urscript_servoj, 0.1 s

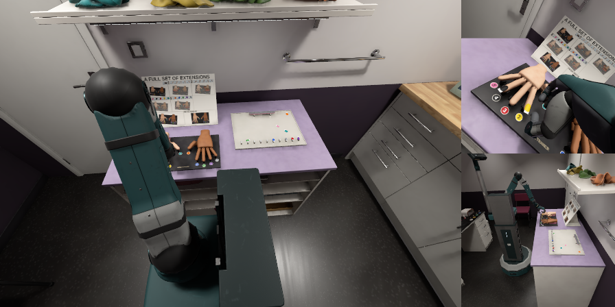R joints 74 29 132 -21 11, 213 -450 73, 13 -2 -99, 12 -99 4, 17, tips 17 25 106, 17 69 108, 6 43 74. Torso joints 656. Base. Head -94 52. Camera -65 97 781, -4 -62 -78, -100 7 0
servoj([1.2885, 0.5113, 2.3001, -0.3623, 0.1975])
rq_move(211)
set_thumb([0.017, 0.025, 0.106])
set_index([0.017, 0.069, 0.108])
set_middle([0.006, 0.043, 0.074])
set_torso([0.656])
set_base([0.000, 0.000, 0.0000])
set_head([-1.6366, 0.9015])

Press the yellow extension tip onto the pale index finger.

servoj([1.2848, 0.5088, 2.2910, -0.3170, 0.1702])
rq_move(210)
set_middle([0.006, 0.043, 0.073])
